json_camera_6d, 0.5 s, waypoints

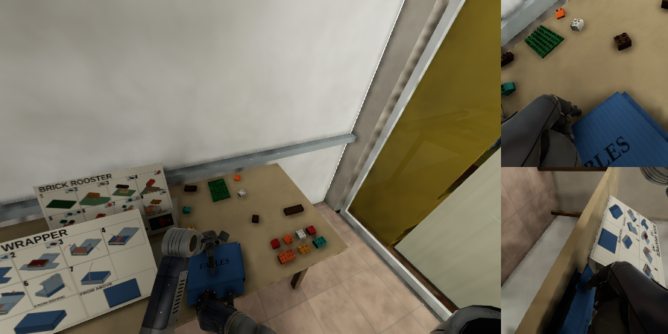R -110 404 524, -15 0 99, -98 11 -15, 49, tips 16 3 124, 15 91 125, 6 44 75, -10 40 66, -21 39 60. L -130 324 618, 19 88 42, 6 42 -91, 72, tips 15 12 123, 15 -106 124, 6 -44 75, -10 -40 66, -21 -39 60. Base. Camera 1444, 0 -79 -61
{"right": {"position": [-0.110, 0.404, 0.524], "rotation": [0.113, 0.993, 0.020, -0.982, 0.115, -0.152], "gripper": 0.049, "thumb": [0.016, 0.003, 0.124], "index": [0.015, 0.091, 0.125], "middle": [0.006, 0.044, 0.075], "ring": [-0.010, 0.040, 0.066], "little": [-0.021, 0.039, 0.060]}, "left": {"position": [-0.130, 0.324, 0.618], "rotation": [0.979, -0.201, -0.030, 0.059, 0.421, -0.905], "gripper": 0.072, "thumb": [0.015, 0.012, 0.123], "index": [0.015, -0.106, 0.124], "middle": [0.006, -0.044, 0.075], "ring": [-0.010, -0.040, 0.066], "little": [-0.021, -0.039, 0.060]}, "base": [0.000, 0.000, 0.000]}

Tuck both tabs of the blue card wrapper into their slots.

{"right": {"position": [-0.110, 0.389, 0.517], "rotation": [0.128, 0.992, -0.021, -0.979, 0.123, -0.163], "gripper": 0.049, "thumb": [0.017, 0.003, 0.124], "index": [0.015, 0.090, 0.125], "middle": [0.006, 0.044, 0.075], "ring": [-0.009, 0.041, 0.066], "little": [-0.021, 0.039, 0.060]}, "left": {"position": [-0.130, 0.323, 0.619], "rotation": [0.979, -0.201, -0.029, 0.059, 0.421, -0.905], "gripper": 0.072, "thumb": [0.015, 0.012, 0.123], "index": [0.015, -0.105, 0.124], "middle": [0.006, -0.044, 0.075], "ring": [-0.010, -0.040, 0.066], "little": [-0.021, -0.039, 0.060]}, "base": [0.000, 0.000, 0.000]}
